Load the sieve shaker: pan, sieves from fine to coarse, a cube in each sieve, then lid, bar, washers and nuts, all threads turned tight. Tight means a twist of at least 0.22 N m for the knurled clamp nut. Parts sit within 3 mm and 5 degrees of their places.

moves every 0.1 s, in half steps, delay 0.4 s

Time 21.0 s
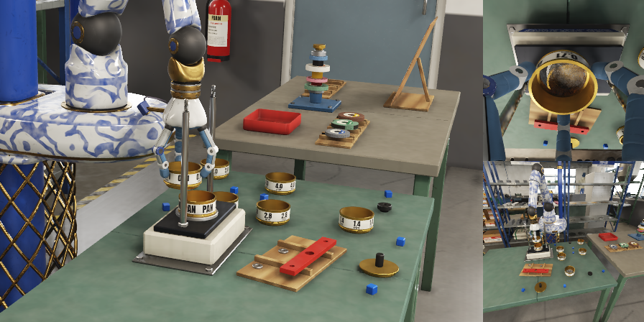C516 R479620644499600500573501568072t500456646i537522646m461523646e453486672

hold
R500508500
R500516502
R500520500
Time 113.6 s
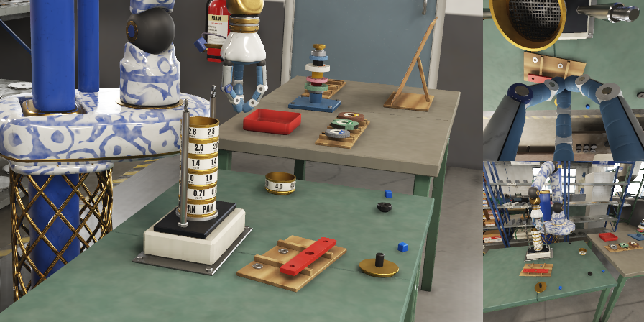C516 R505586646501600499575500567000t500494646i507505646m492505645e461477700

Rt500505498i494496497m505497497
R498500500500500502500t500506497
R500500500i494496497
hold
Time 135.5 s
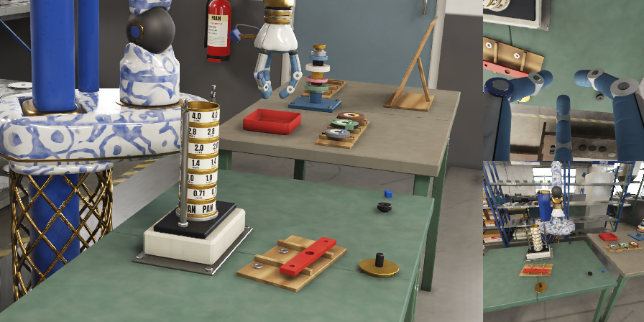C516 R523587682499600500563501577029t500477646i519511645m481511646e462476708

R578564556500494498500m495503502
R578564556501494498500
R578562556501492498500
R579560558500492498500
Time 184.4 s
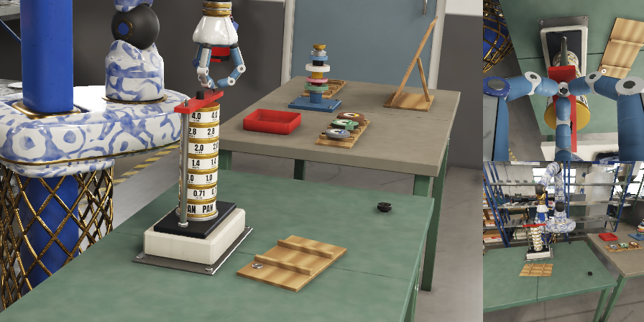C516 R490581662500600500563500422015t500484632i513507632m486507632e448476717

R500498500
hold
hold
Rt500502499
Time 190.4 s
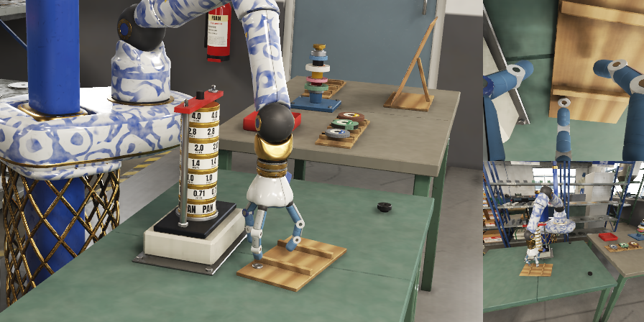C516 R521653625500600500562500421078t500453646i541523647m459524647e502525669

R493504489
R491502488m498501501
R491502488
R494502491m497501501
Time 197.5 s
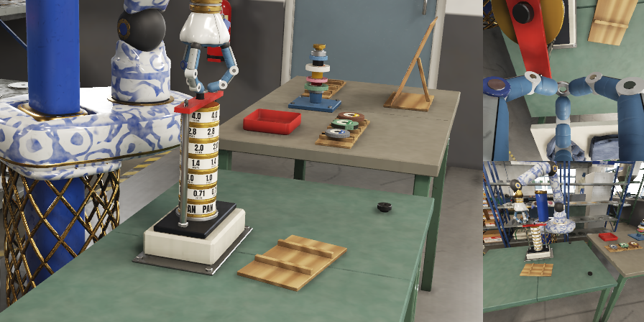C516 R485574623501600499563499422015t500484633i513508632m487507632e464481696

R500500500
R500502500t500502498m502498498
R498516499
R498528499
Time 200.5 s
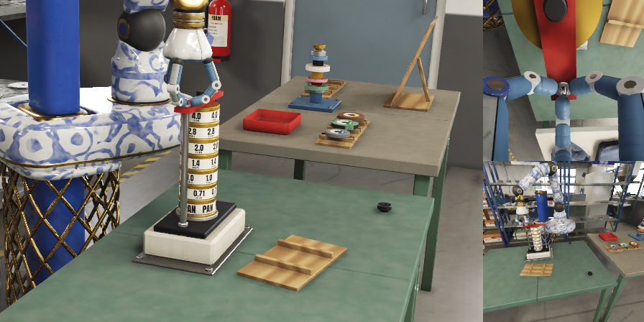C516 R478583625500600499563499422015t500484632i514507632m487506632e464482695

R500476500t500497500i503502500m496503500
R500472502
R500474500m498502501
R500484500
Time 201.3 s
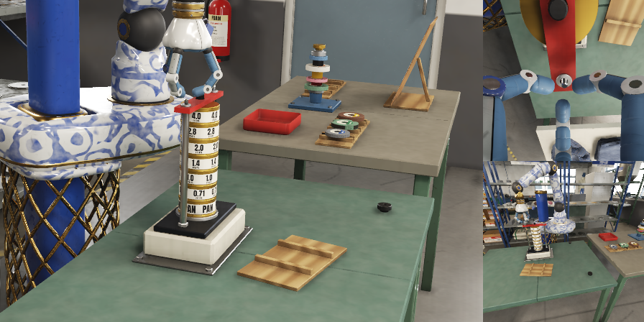C516 R478578625500600499563499422023t500480632i517510632m483509632e462481697

Rt500475515i523513515m477514515
Rt500454515i538522515m462522515
Rt500451507i544526507m456526507
Rt500465499i530517500m470517500
Rt500482497i518510497m482510497
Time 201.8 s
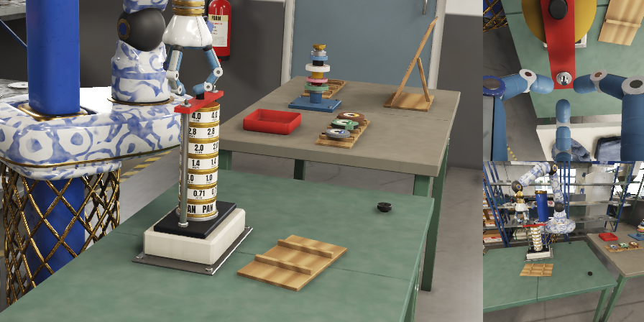C516 R478577625500600499563499422028t500478634i519511634m481511634e462480697

Ri507504498
hold
hold
R517484510t500506500i498499500m502499500
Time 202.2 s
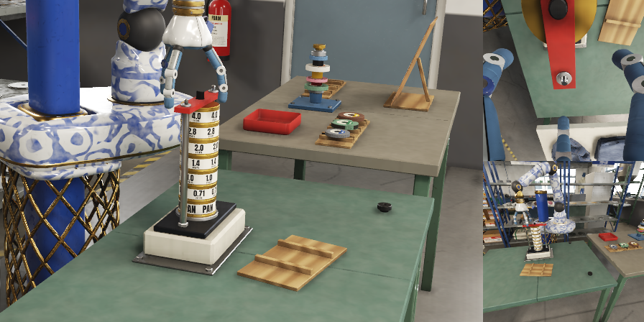C516 R478577625500600499563499422132t500425648i564537649m436537649e462480697

R537472524500502500500t500513500i493496500m507496500
R562474542t500512500i490495500m510495500
R579484552t500509499i491495499m509495499
R590496560t500506499i491495499m509495499
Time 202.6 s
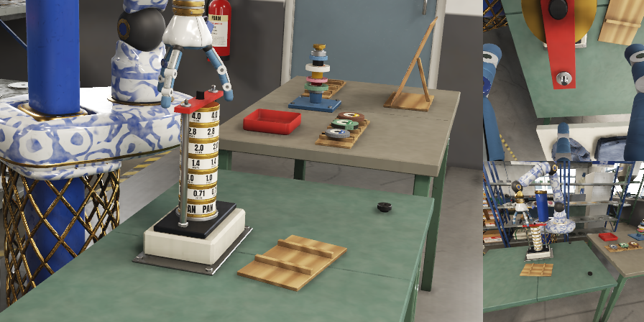C516 R478577625500600499563499422142t500418647i571541647m429541647e462480697

R592504561t500505500i491495500m510494500
R592514561t500504500i490494500m511494500
R589524558502498500500t500505500i489494500m511494500
R585536557t500507500i490494500m510494500
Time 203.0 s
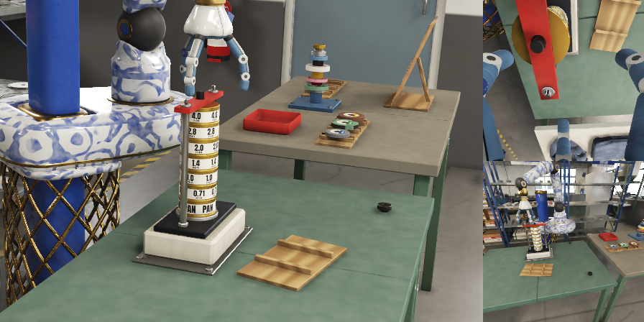C516 R490572633500600499562499421123t500432647i561535647m439535647e462479702

R582546555500496498500t500508500i490494500m510494500
R577554552500494498500t500508500i490494500m510494500
R575560551500494500500t500508500i490494500m510494500
R571564550502494500500t500509500i490494500m510494500
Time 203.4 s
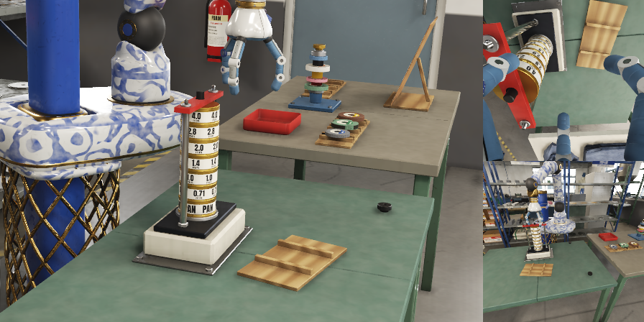C516 R509575646500600500562500422101t500438646i549528647m451528647e466479706

R569566551501492498500t500509500i495497500m504498500
R569568551500492498500t500512500i495497500m504497500
R569568551500494498500t500512500i496498500m504498500
R569566552500494498500t500501500i497499500m503499500
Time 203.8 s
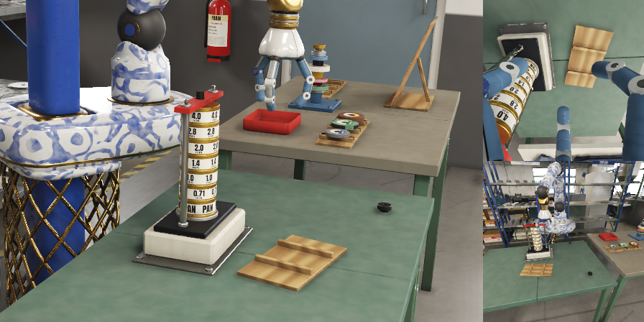C516 R526586657499600499565500424076t500448646i537522647m463521647e476483706

R569562552500494498500t500503499i492495498m508495498
R570560556500494498500t500504500i499499500m501499500
R571560558t500504499i497498499m503498499
R573558558500496498500t500500501i503502501m497502501
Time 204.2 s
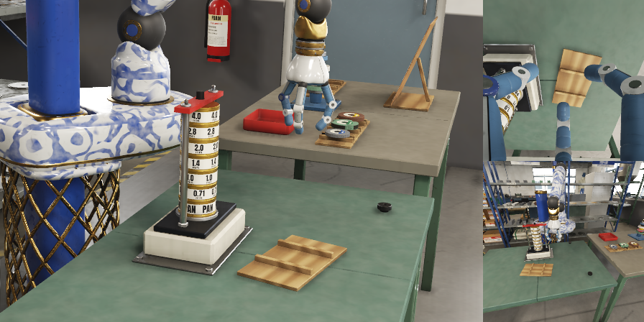C516 R538599667499600500568500427059t500459646i531518647m469518647e489489706

R573556558501494498500t500500501i501501500m499501500
R573554558501494498500t500502501i502501501m498501501e551554512
R575554559500494498500e550560516
R575554557500494498500
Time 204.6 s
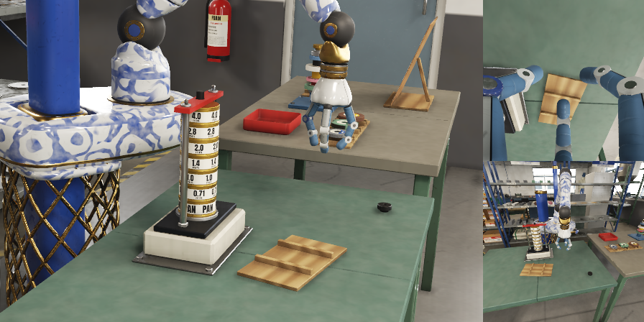C516 R555614680499600499571500430048t500465646i526515646m474515646e501498709

R575554557500494498500
R572556556500494498500
R572560554500494498500
R566564549501494498500
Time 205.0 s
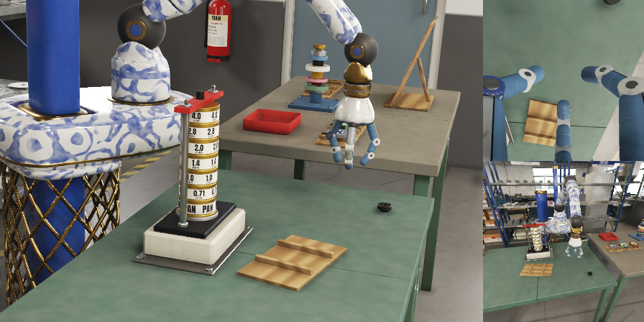C516 R570626693499600500574500433050t500466647i528516647m472516647e513510713

R558566543501496498500
R538558527
R520546513500498498500
R507524502
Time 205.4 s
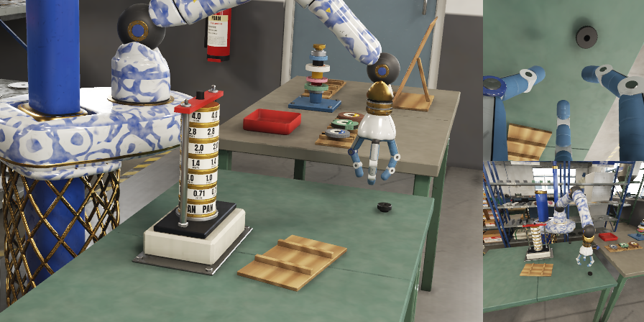C516 R586638705499600499577500436050t500467647i528516647m472516647e522527719

R502506500
hold
hold
R502512500t500504500i497498500m503498500
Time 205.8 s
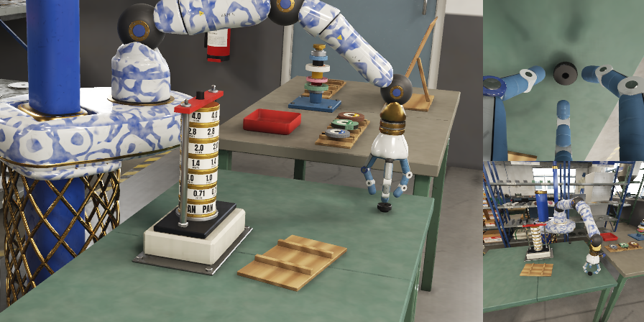C516 R594650712499600500578500438050t500467647i528516647m472516647e527543721

R502524500t500506500i495497500m505497500
R502528500t500506500i495497500
R500524500t500506500i495497500m505497500
R500514500t500506500i495497500m505497500
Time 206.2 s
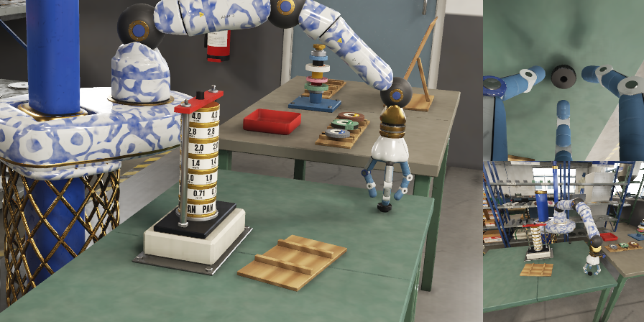C516 R595651712500600500578500438050t500467647i528516647m472516647e527544721

Rt500506500i495497500m505497500
Rt500501500i495497500m501500500
Rt500502499i498499499m502499499
Rt500506498i494497497m507496497
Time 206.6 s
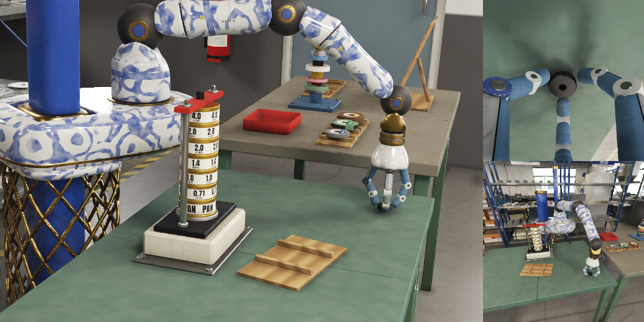C516 R595656712500600500579500438037t500474647i523513647m476513647e528548721

Rt500510496i491495495m511493495
Rt500509497
R500500500
R500498500
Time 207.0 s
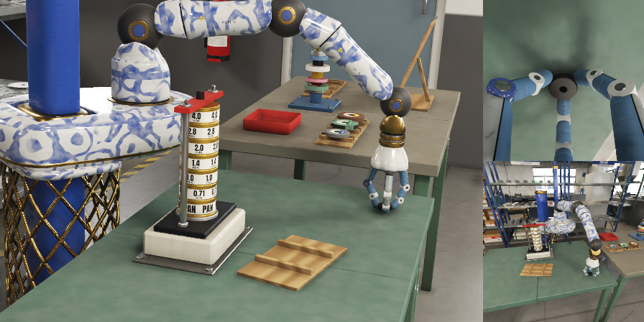C516 R595657712500600500579500438031t500477647i520511647m478513647e528549721

R500482500
R500464500
R500448500
R500440500
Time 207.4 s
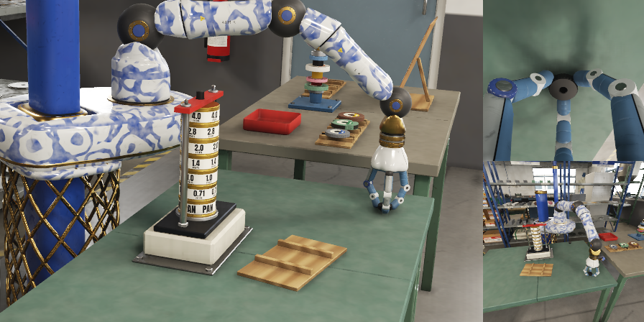C516 R595657712500600500579500438029t500478647i519511646m479512647e528549721

R500448500
R500462500
R500478500
R500492500
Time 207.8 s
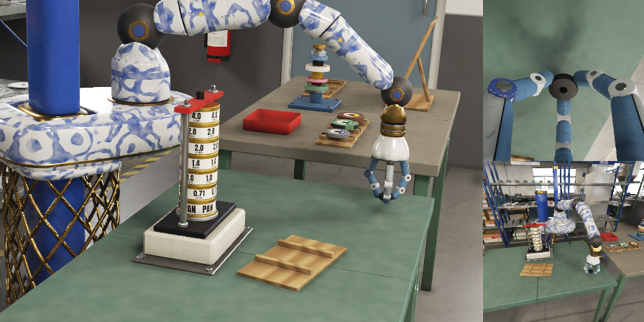C516 R595651712500600500578500438029t500478647i519511646m479512647e527544721

hold
hold
hold
B496499493
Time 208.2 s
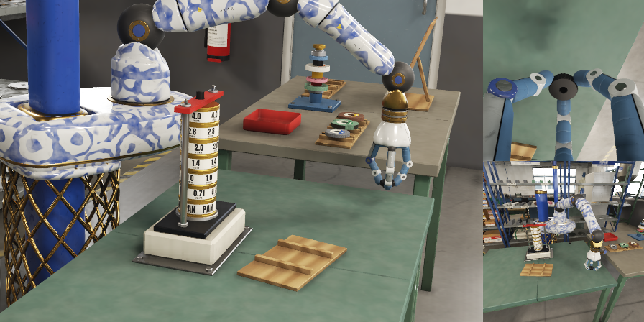C516 R595642712500600500579500438029t500478647i519511646m479512647e526537721

B488498481
B478496467
B471495455
B464494444
B459493436
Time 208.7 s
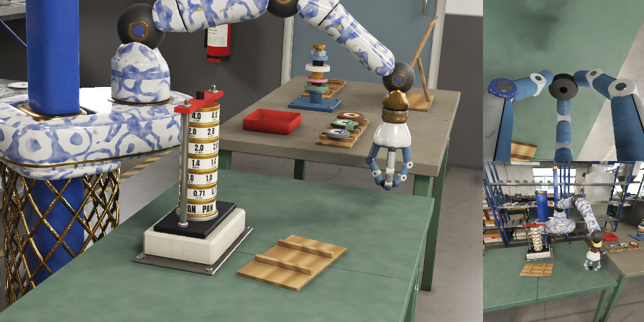C516 R595642711500600500578500438029t500478647i519511646m479512647e526538721

B454493429
Ri492496497m510492496 B451493425
B450493423
B451492424
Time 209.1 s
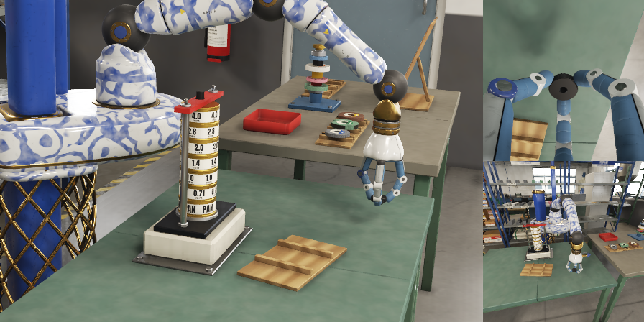C516 R583642677500600500568500427029t500478647i519511646m479512647e518538700

B453493427
B457493434
B463494443
B470495453
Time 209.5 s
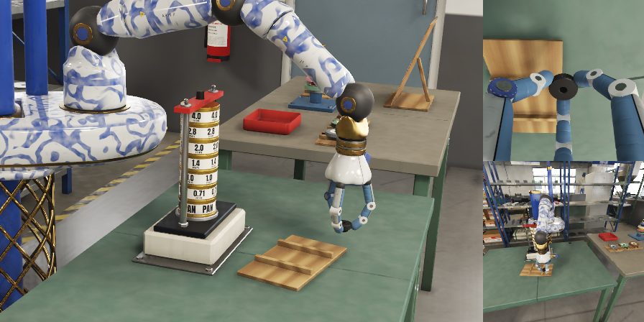C516 R556642630500600500550500414029t500478647i519511646m479512647e498538668

B478496465
B486497478
hold
hold
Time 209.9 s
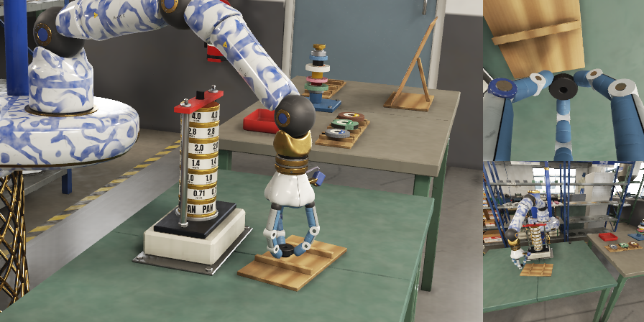C516 R526642596500600500533500406029t500478647i519511646m479512647e475538643

hold
hold
hold
hold
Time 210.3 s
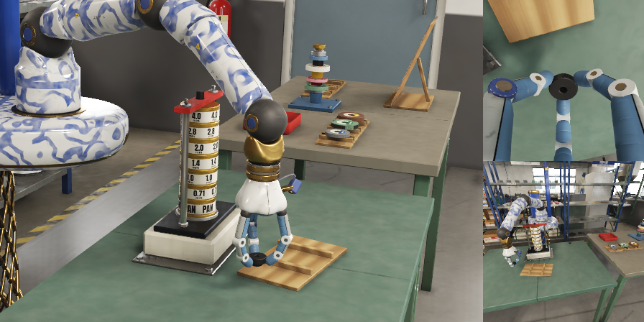C516 R516642587500600500528500404029t500478647i519511646m479512647e465538635

R500498500
R500486500
R499470502500496500500
R492446508500482500500i493495497
R484428517500466500500
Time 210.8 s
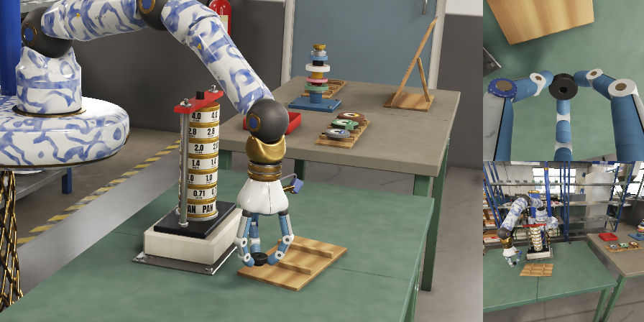C516 R516642588500600500528500404029t500478647i519511646m479512647e465538635

R477422522500448500500t499509496i492494497m511493495
R473426530502438501500t499510496i491494496m512492494
R469430531502432501500t499511495i489493495m513491493
R467434531500432502500m514490493
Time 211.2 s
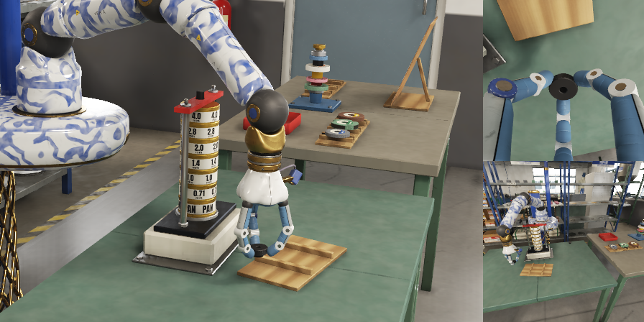C516 R516636588500600500533500406029t500478647i519511646m479512647e464532636

R465436534500432502500
R466434536502432501500m513491494
R465432534502430501500
R465430534502430501500
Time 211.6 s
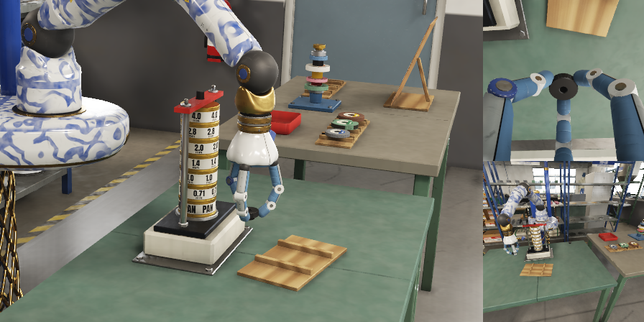C516 R511622593500600500564500423029t500478647i519511647m480512647e457516639

R466428536500432502500
R465426534500432502500
R469426533502432501500
R471424530502432501500
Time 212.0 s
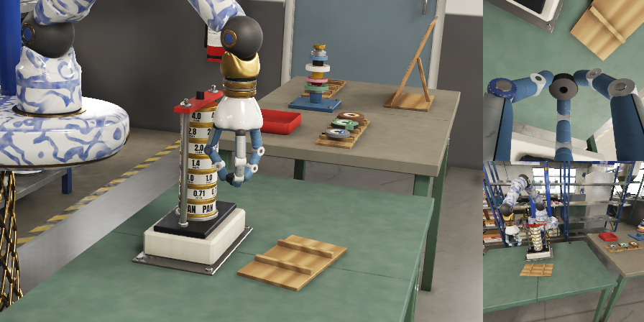C516 R504609600500600500593499464029t500478647i519511647m480512647e447502643

R473426530502432501500
R473432530502434501500
R473440530502434500500
R474446527500432500500
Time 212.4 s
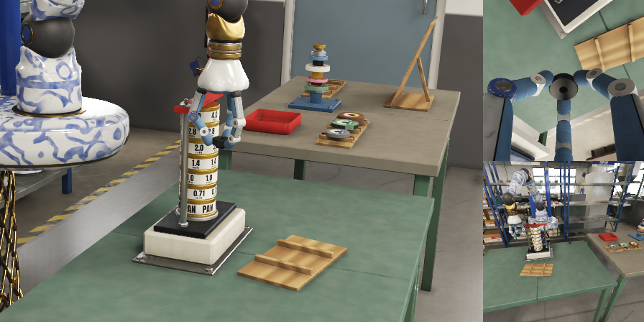C516 R495591608500600499598500520029t500478647i519511647m480512647e436491649

R472454528500432502500
R473464530500432502500
R473472530502432500500
R471478530502432500500
